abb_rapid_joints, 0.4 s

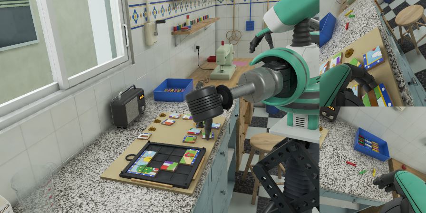R joints 93 99 -45 144 -80 91 -133, 295 -280 332, 0 -1 -100, 100 0 0, 96, tips 15 -12 123, 21 106 124, 4 106 125, -13 107 122, -28 104 102. L joints 90 77 -113 133 68 -35 4, 345 153 26, 0 0 -100, -55 84 0, 51, tips 15 -12 124, 24 -78 125, 7 -79 125, -10 -40 63, -21 -39 57. Torso joints 317. Base. Camera -341 1153 638, 66 -67 -36, -73 -68 -8
T_ROB_R: MoveAbsJ [93.3,99.2,-44.7,143.6,-79.8,90.9,-133.5], vmax, fine, tool0;
T_ROB_R: g_MoveTo 96.0;
T_ROB_R: Set_thumb [14.9,-12.1,123.1];
T_ROB_R: Set_index [21.1,105.7,124.2];
T_ROB_R: Set_middle [3.9,106.3,125.3];
T_ROB_R: Set_ring [-12.5,106.7,121.6];
T_ROB_R: Set_little [-28.1,104.4,102.2];
T_ROB_L: MoveAbsJ [89.6,76.9,-112.7,132.7,68.5,-34.5,3.9], vmax, fine, tool0;
T_ROB_L: g_MoveTo 51.4;
T_ROB_L: Set_thumb [14.8,-11.9,124.3];
T_ROB_L: Set_index [23.6,-78.0,125.2];
T_ROB_L: Set_middle [6.7,-78.7,125.1];
T_ROB_L: Set_ring [-9.8,-40.3,63.3];
T_ROB_L: Set_little [-20.8,-39.5,57.1];
Set_torso [316.8];
Set_base [0.0,0.0,0.0];

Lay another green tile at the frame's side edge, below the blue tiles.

T_ROB_L: MoveAbsJ [93.2,81.4,-110.5,132.9,83.7,-39.5,-13.5], vmax, fine, tool0;
T_ROB_L: g_MoveTo 36.4;
T_ROB_L: Set_thumb [15.7,-19.2,124.3];
T_ROB_L: Set_index [23.6,-73.0,125.2];
T_ROB_L: Set_middle [6.7,-74.6,124.5];
T_ROB_L: Set_ring [-9.7,-40.8,59.0];
T_ROB_L: Set_little [-20.9,-40.0,54.2];
Set_base [0.1,0.0,0.0];
